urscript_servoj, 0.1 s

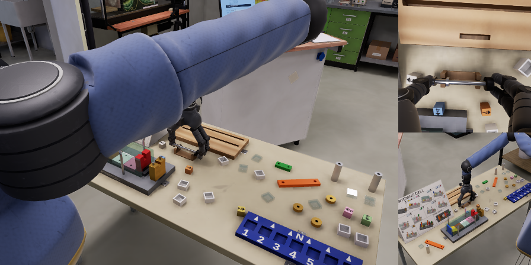R joints 99 32 -121 99 -62 3 -99, 769 -182 43, 0 0 -100, -26 -97 0, 120, tips 0 -76 177, 15 66 178, -15 67 178. Torso joints 787. Base. Camera -160 -498 727, 81 24 -53, 29 -96 2
servoj([1.7266, 0.5542, -2.1196, 1.7350, -1.0891, 0.0513, -1.7234])
rq_move(55)
set_thumb([0.000, -0.076, 0.177])
set_index([0.015, 0.066, 0.178])
set_middle([-0.015, 0.067, 0.178])
set_torso([0.787])
set_base([0.000, 0.000, 0.0000])

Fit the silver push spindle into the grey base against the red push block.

servoj([1.7715, 0.5662, -2.1032, 1.7729, -1.1222, 0.0780, -1.7028])
rq_move(80)
set_thumb([0.000, -0.060, 0.178])
set_index([0.015, 0.056, 0.179])
set_middle([-0.015, 0.054, 0.178])
set_base([0.000, 0.000, 0.0001])
